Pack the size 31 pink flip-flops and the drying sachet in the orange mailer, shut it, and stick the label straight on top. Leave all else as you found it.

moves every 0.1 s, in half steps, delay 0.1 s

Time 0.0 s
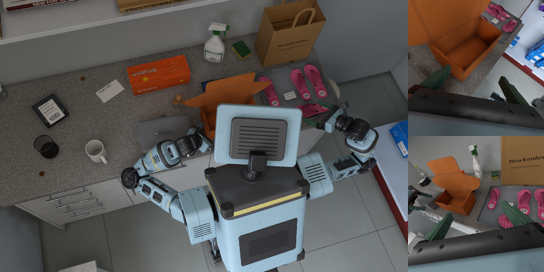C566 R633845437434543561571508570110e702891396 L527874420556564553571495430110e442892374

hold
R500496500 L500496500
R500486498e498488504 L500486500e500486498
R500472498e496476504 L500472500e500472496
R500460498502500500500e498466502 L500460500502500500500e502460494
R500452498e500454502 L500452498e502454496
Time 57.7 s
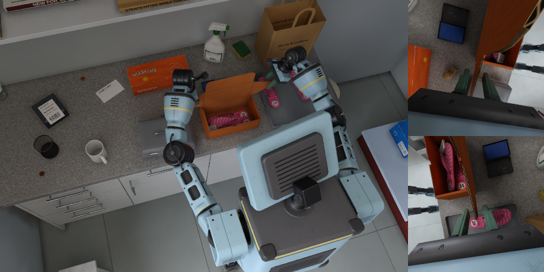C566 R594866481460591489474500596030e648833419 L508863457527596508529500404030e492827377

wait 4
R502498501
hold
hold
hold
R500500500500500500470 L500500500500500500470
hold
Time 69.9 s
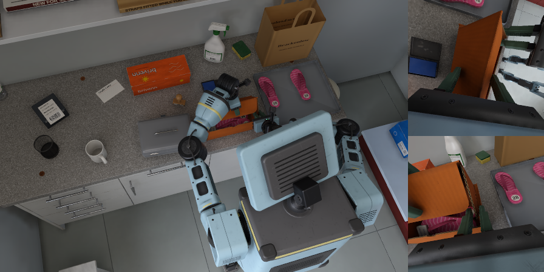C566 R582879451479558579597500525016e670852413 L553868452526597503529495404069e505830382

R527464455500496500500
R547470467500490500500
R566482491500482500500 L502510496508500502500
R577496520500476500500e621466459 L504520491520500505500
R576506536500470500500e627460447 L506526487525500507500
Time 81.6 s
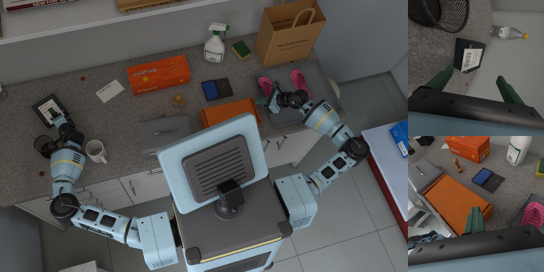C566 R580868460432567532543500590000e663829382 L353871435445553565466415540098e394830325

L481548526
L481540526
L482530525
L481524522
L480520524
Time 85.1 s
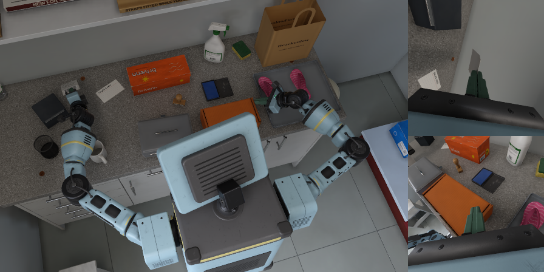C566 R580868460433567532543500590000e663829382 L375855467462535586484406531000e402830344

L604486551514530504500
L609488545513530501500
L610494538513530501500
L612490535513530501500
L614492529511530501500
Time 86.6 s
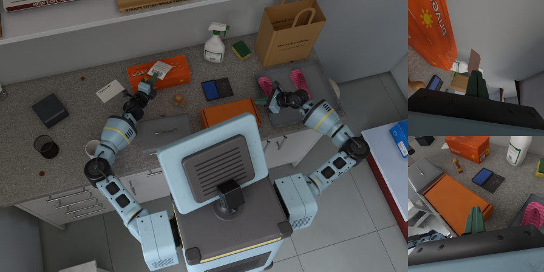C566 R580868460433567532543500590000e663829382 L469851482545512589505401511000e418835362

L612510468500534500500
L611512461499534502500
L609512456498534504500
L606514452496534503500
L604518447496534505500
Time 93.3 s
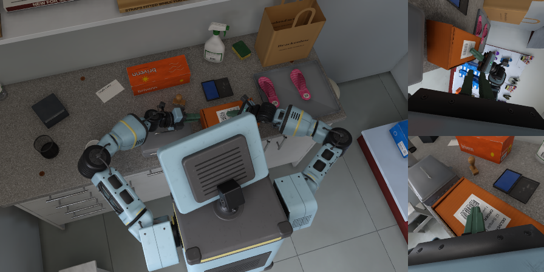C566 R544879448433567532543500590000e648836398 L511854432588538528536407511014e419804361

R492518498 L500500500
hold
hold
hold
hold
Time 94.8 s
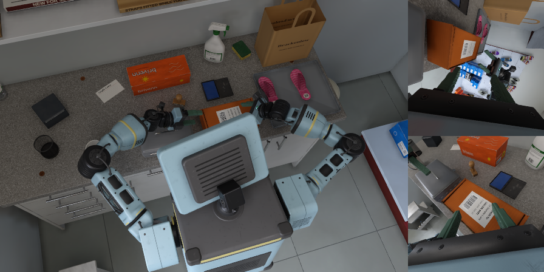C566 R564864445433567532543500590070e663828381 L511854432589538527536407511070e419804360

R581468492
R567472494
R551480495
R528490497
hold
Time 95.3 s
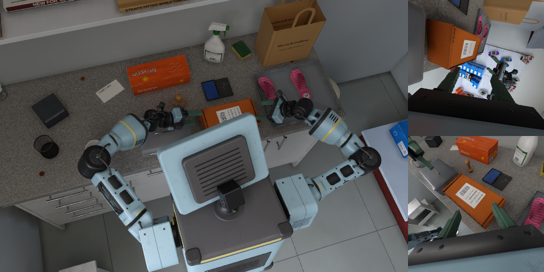C566 R582857443433567532543500590070e670824370 L511854432589538527536407511070e419804360

hold
hold
hold
hold
hold
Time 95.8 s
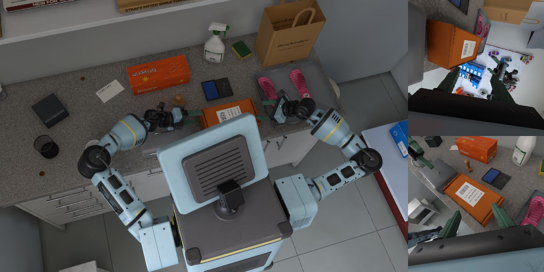C566 R582857443433567532543500590070e670824370 L511854432588538527536407512070e419804360

hold
hold
hold
hold
hold
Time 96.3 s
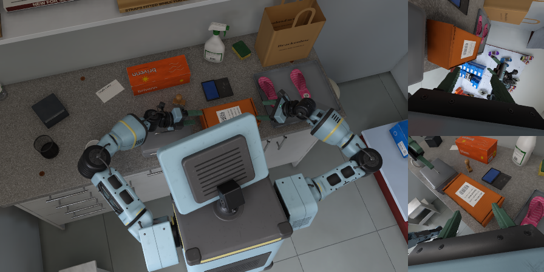C566 R582857443433567532543500590070e670824370 L511854432588538527536407512070e419804360

done
